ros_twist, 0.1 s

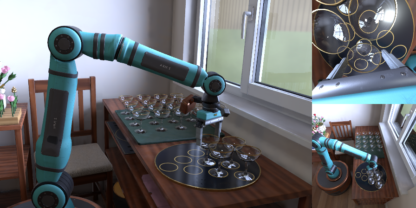R 647 198 868, 0 0 -100, -54 -84 0, 101. Base. Camera 743 -934 1295, -26 93 -25, 96 28 3

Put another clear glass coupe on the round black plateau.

twist: {linear: {x: 0.000, y: 0.000, z: 0.073}, angular: {x: 0.00, y: 0.00, z: 0.00}}
gripper: {position: 0.101}
cmd_vel: {linear: {x: 0.000, y: 0.000}, angular: {z: 0.00}}
